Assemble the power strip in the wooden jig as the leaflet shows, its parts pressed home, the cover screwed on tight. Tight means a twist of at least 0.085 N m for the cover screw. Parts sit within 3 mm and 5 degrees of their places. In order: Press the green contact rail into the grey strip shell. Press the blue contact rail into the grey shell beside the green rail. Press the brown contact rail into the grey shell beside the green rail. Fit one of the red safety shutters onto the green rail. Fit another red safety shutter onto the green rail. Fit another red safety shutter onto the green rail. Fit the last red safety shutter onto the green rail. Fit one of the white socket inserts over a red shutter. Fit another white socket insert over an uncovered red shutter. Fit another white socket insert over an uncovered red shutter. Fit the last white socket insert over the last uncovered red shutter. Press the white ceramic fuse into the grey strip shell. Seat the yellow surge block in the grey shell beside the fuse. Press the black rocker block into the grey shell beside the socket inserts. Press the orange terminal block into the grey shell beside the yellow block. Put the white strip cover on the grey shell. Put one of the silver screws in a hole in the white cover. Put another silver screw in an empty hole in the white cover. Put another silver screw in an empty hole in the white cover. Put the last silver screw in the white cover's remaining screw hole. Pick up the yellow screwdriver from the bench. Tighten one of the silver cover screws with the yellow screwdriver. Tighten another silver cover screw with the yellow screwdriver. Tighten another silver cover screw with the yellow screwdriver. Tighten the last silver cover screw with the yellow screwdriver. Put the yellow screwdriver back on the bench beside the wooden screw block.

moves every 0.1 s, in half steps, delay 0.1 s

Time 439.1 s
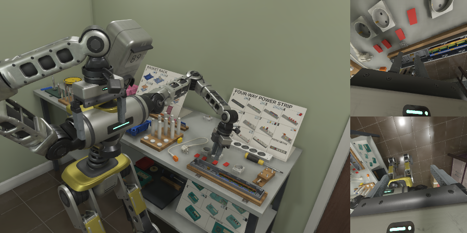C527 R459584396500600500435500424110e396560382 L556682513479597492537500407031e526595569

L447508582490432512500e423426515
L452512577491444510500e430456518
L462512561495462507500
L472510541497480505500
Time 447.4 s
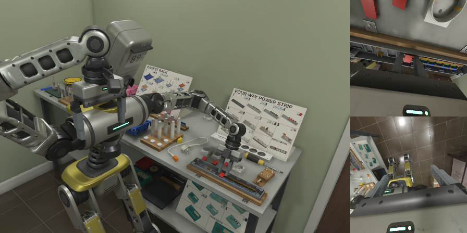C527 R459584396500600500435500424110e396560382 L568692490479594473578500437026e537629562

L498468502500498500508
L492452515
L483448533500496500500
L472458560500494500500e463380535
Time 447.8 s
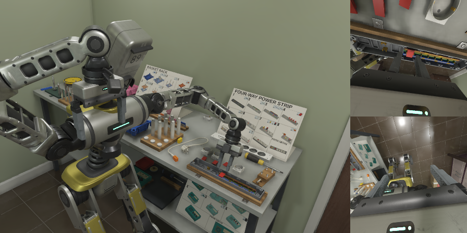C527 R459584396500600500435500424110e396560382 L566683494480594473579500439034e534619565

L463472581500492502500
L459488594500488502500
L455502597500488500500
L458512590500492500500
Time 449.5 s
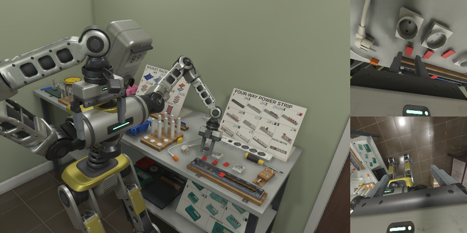C527 R459584396500600500435500424110e396560382 L551693528482594471585500448034e518591572

L500530502
L502514502
L500504500
hold
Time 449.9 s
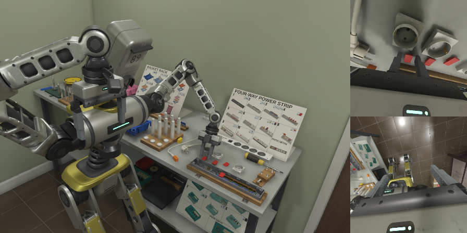C527 R459584396500600500435500424110e396560382 L551697528482594471585500447034e520593572

hold
hold
L500500500500500500466
hold
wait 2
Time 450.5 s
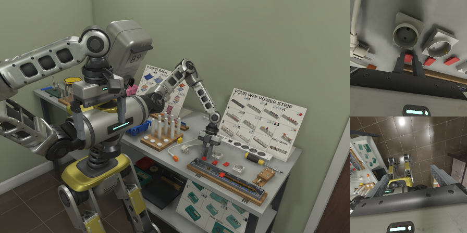C527 R459584396500600500435500424110e396560382 L551697528482594471585500447019e520593572

hold
hold
L502484500
L503468495
L514456477
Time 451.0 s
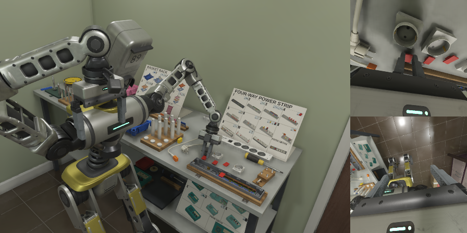C527 R459584396500600500435500424110e396560382 L552694528482594471585500447019e519591572

L527452455500504502500
L538458435500506502500
L546468421500506500500
L550480414500506500500
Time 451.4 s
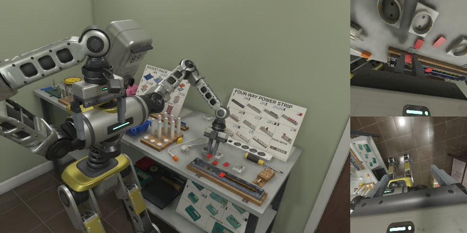C527 R459584396500600500435500424110e396560382 L559685514481594472583500444019e523596571

L552488412500506500500
L554496412500506500500
L552502414500506498500
L549508419500506498500
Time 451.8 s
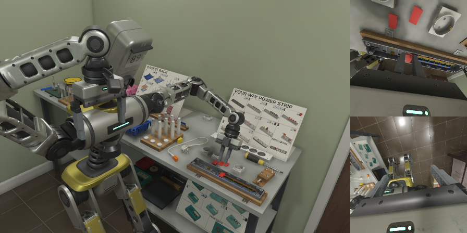C527 R459584396500600500435500424110e396560382 L570683495479594473580501440019e535621564

L543512428
L529514446500502500500
L517512467
L508508485
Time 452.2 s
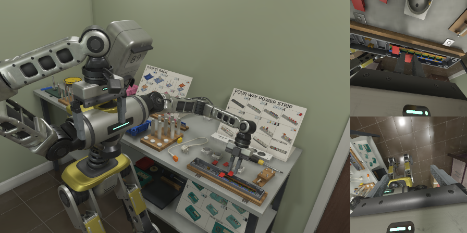C527 R459584396500600500435500424110e396560382 L577686483478594474579501438019e542638552

hold
hold
L500500500
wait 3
L500502500500502498500
L498506498
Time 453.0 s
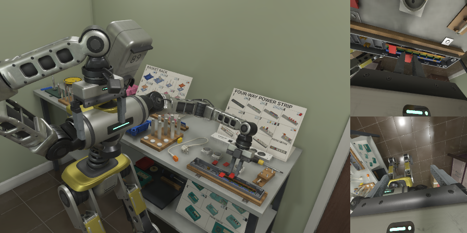C527 R459584396500600500435500424110e396560382 L577686483479594474579501438019e542638552

L498508498e500496502
L500510500e500494502
L502510502
L500510500
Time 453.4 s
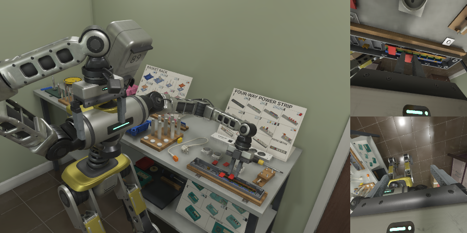C527 R459584396500600500435500424110e396559382 L577688483479594474578500438019e542637552

L500510498
L500510500
L500510500
L500510500
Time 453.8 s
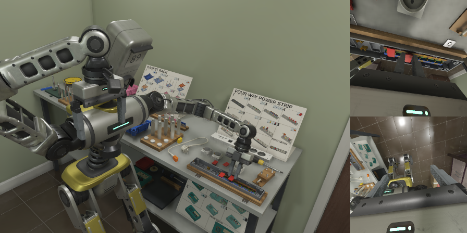C527 R459584396500600500435500424110e396559382 L577690482479594474578500438019e542638552

L500510500
L500510500
L500508500
hold
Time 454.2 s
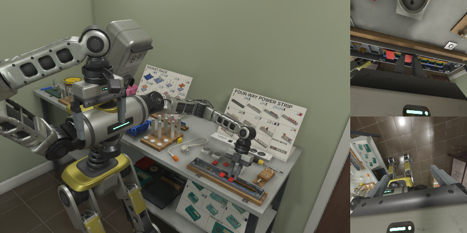C527 R459584396500600500435500424110e396559382 L577692482479594473578500438019e541639552

L500500500500500500500
hold
hold
hold
